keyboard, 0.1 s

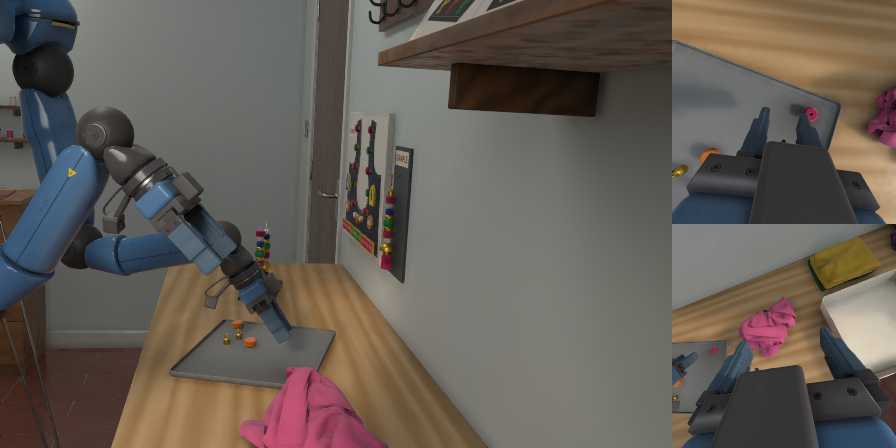R -156 199 889, 70 71 -2, -3 0 -100, 94. L -85 436 1263, 57 82 2, 3 1 -100, 39. Camera 515, 1 16 99, 100 -5 0

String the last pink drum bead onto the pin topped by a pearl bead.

L> d5 f3 s14
